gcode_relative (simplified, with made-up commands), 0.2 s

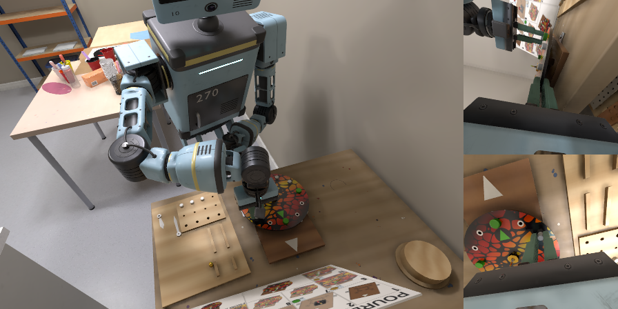R 545 -137 58, 0 0 -100, -26 -97 0, 12. L 413 -47 34, 100 -8 0, 0 -1 -100, 6. Base. Camera 873 -361 685, -65 33 -69, 51 85 -8

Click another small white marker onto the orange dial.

T1 G91 G1 X-0.3 Y-0.5 Z-2.8 A0.0 B0.0 C0.0 S0.0
T2 G91 G1 X0.0 Y0.0 Z0.0 A0.0 B0.0 C0.0 S0.0
